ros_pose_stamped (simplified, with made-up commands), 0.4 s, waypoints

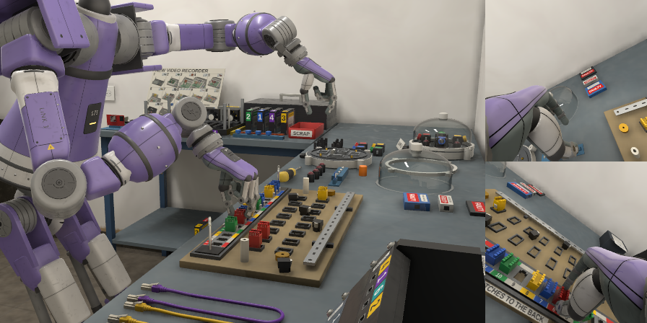R 438 -67 48, 3 -1 -100, 100 -2 3, 11, tips 15 27 124, 16 62 126, 7 45 63, -10 43 56. L 516 319 219, 0 0 -100, -97 -25 0, 19, tips 15 -23 125, 15 -70 125, 6 -43 74, -10 -40 66. Base. Camera 797 -1075 384, -33 92 -21, 94 33 0
right_pose: {position: {x: 0.4376, y: -0.0670, z: 0.0484}, orientation: {x: 0.716, y: 0.698, z: 0.010, w: 0.014}}
right_gripper: {position: 0.0113}
right_thumb: {thumb_x: 0.0146, thumb_y: 0.0273, thumb_z: 0.1242}
right_index: {index_x: 0.0155, index_y: 0.0619, index_z: 0.1255}
right_middle: {middle_x: 0.0069, middle_y: 0.0452, middle_z: 0.0631}
right_ring: {ring_x: -0.0101, ring_y: 0.0433, ring_z: 0.0556}
left_pose: {position: {x: 0.5162, y: 0.3193, z: 0.2194}, orientation: {x: -0.791, y: 0.612, z: -0.003, w: 0.000}}
left_gripper: {position: 0.0192}
left_thumb: {thumb_x: 0.0149, thumb_y: -0.0226, thumb_z: 0.1246}
left_index: {index_x: 0.0155, index_y: -0.0705, index_z: 0.1251}
left_middle: {middle_x: 0.0065, middle_y: -0.0432, middle_z: 0.0739}
left_ring: {ring_x: -0.0098, ring_y: -0.0404, ring_z: 0.0656}
base: {forward: 0.0000, left: 0.0000, turn_left: 0.000}

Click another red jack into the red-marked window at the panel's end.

right_pose: {position: {x: 0.4375, y: -0.0670, z: 0.0485}, orientation: {x: 0.716, y: 0.698, z: 0.010, w: 0.014}}
right_gripper: {position: 0.0206}
right_thumb: {thumb_x: 0.0145, thumb_y: 0.0222, thumb_z: 0.1243}
right_index: {index_x: 0.0146, index_y: 0.0710, index_z: 0.1255}
right_middle: {middle_x: 0.0064, middle_y: 0.0448, middle_z: 0.0698}
right_ring: {ring_x: -0.0101, ring_y: 0.0417, ring_z: 0.0618}
left_pose: {position: {x: 0.5162, y: 0.3192, z: 0.2191}, orientation: {x: -0.791, y: 0.612, z: -0.003, w: 0.000}}
left_gripper: {position: 0.0191}
left_thumb: {thumb_x: 0.0151, thumb_y: -0.0229, thumb_z: 0.1242}
left_index: {index_x: 0.0154, index_y: -0.0703, index_z: 0.1250}
left_middle: {middle_x: 0.0064, middle_y: -0.0439, middle_z: 0.0734}
left_ring: {ring_x: -0.0099, ring_y: -0.0411, ring_z: 0.0649}
base: {forward: 0.0001, left: 0.0001, turn_left: 0.000}
